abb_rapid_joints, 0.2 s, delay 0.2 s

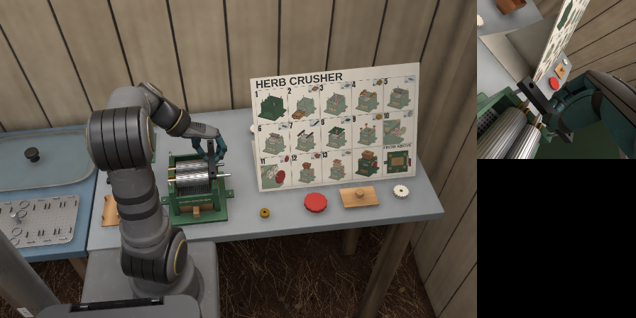R joints 18 1 21 126 -45 71 110, 354 -104 156, -17 -9 -98, 5 -100 8, 11, tips 13 28 104, 17 51 105, 4 52 105. Torso joints 531. Base. Camera -371 -164 956, 66 0 -75, -6 -100 -5
MoveAbsJ [17.9,1.1,21.2,125.9,-44.9,71.0,109.8], vmax, fine, tool0;
g_MoveTo 11.0;
Set_thumb [12.6,27.8,104.1];
Set_index [17.5,51.2,104.8];
Set_middle [3.5,51.7,105.2];
Set_torso [531.4];
Set_base [0.0,0.0,0.0];

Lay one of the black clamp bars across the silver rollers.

MoveAbsJ [17.8,2.4,21.2,126.0,-45.5,70.5,110.8], vmax, fine, tool0;
g_MoveTo 0.0;
Set_thumb [14.7,43.2,98.8];
Set_index [17.0,41.5,101.2];
Set_middle [3.7,46.5,103.3];
Set_base [0.0,-0.1,0.0];
